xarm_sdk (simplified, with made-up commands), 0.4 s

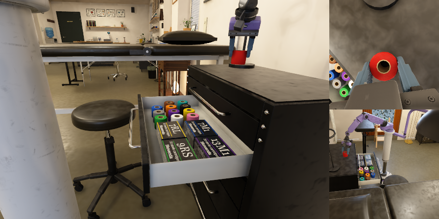R 670 -174 303, 39 11 -91, 25 -97 -1, 51. Camera -71 -355 346, 76 54 -37, 58 -81 0
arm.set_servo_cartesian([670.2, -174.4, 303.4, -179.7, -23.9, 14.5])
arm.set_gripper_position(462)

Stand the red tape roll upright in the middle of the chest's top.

arm.set_servo_cartesian([685.8, -240.5, 279.0, -180.0, -24.0, 10.4])
arm.set_gripper_position(373)
